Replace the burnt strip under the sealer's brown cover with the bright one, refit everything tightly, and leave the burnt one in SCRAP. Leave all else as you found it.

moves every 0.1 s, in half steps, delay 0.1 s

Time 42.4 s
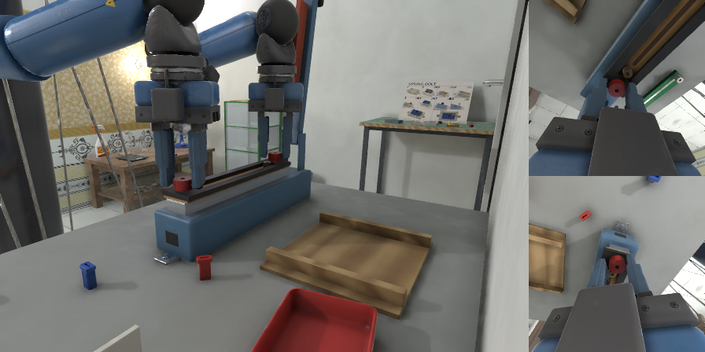C515 R474534362500600500401500511031e397488377 L506534409500600500401500512032e445481460

R500498500500496500489 L500500500500496500489
R500498500500486500500 L500500500500486500500
R500500500500448500500 L500500500500448500500
R500500500500408500500 L500500500500408500500
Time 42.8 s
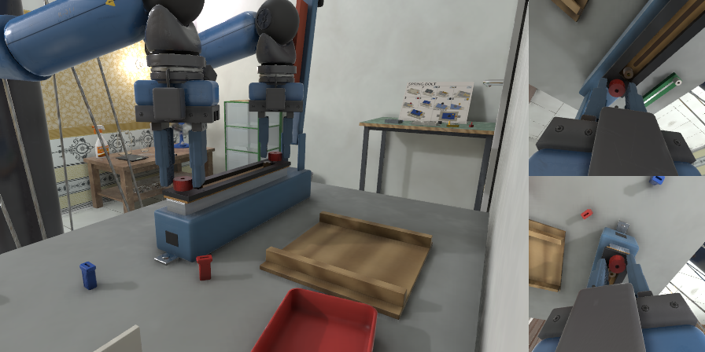C515 R474534362500600500400500501031e397488377 L506534409500600500400500501031e445481460

R498500500500392500500 L500498500500392500500
R500498500502388500500 L500498500500388500500
R500498500500388500500 L500498500500388500494
R500498500500388500495 L500498500500388500500
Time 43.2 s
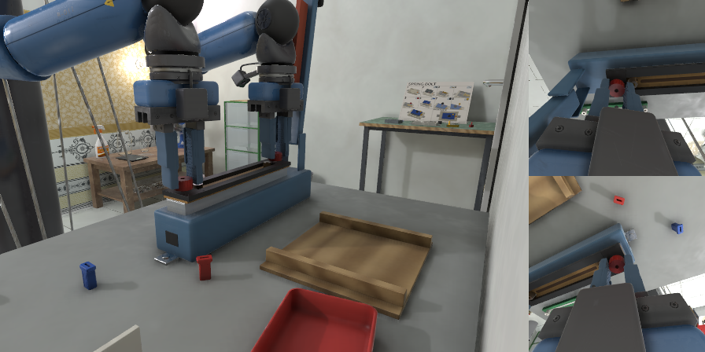C515 R474534362500600500432500427025e396488377 L506534409500600500432500427025e445481460

R500498500500388500500 L500498500500388500500
R500498500500388500500 L500498500500388500500
R500498502500388500500 L500498500500386500500
R500498502500388500500 L500498500500386500500
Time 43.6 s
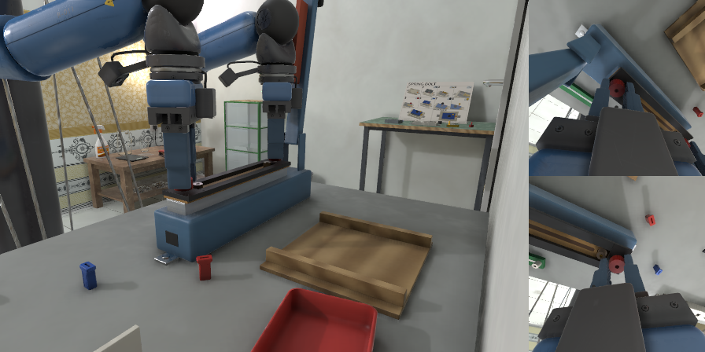C515 R474534362500600500511500401024e396488377 L506534409500600500511500401025e445481460

R500498502500386500500 L500498500500388500500
R500498502500386500500 L500498500500388500500
R500498502500388500500 L500498500500388500500
R500498502500388500500 L500498500500388500500
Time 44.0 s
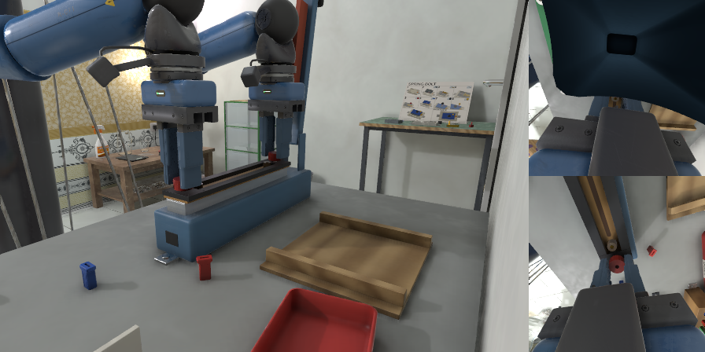C515 R474534362500600500583500445024e397488377 L506533409500600500583500444025e445481460

R500498502500388500500 L500498500500388500500
R500498502502386500500 L500498500500386500500
R500498502502388500500 L500498500500388500500
R500498502500396500500 L500498500500396500500
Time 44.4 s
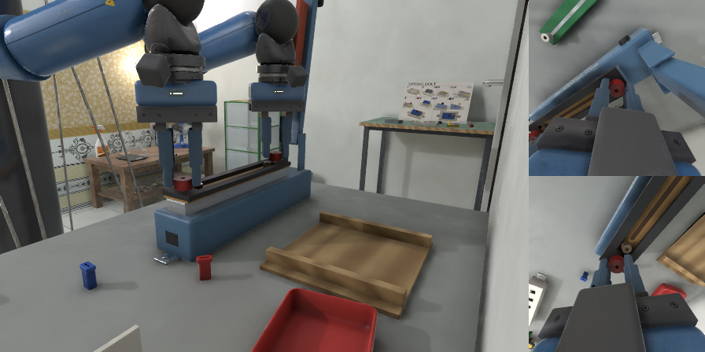C515 R474534362500600500599500517024e397488377 L506533409500600500599500517025e445481460

R500498500500434500500 L500498500500436500500
L500498500500478500500
hold
hold
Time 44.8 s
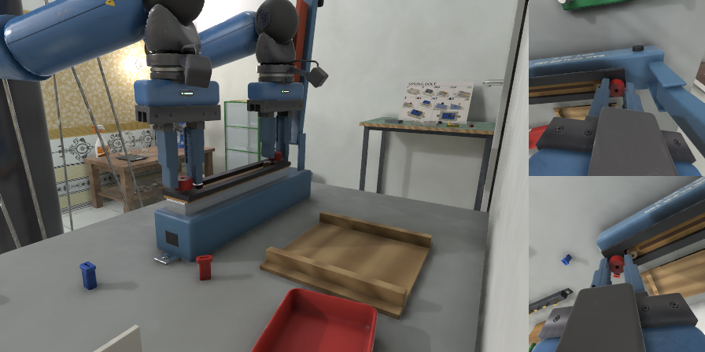C515 R474534362500600500578500562024e397488377 L506533409500600500578500562025e445481460

hold
hold
hold
hold
hold
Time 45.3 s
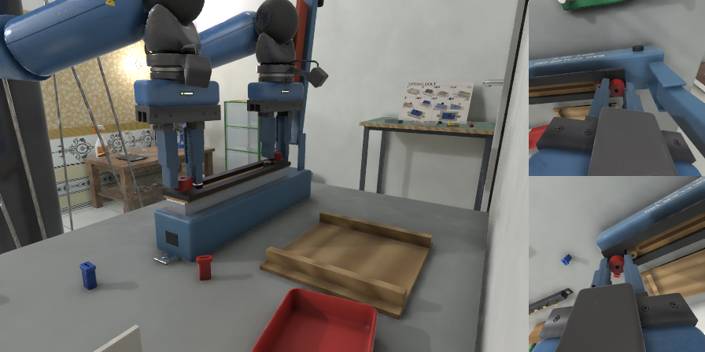C515 R474534362500600500578500562024e397488377 L506533409500600500578500562025e445481460

R500498500500502500510 L500498500500502500510
R500498500500512500508 L500498500500512500507
R500498500500552500500 L500498500500552500500
R500498500500592500500 L500498500500592500500
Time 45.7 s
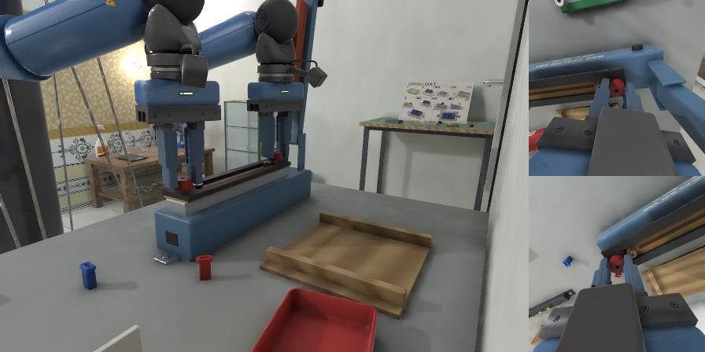C515 R474533362500600500584500554030e397488377 L506533409500600500584500554025e445481460

R500498500500610500500 L500498500500608500500
R500500500500612500500 L500500500500612500500
R498500500500612500500 L500502500500614502500
R498500500500612500500 L498500500500612502500
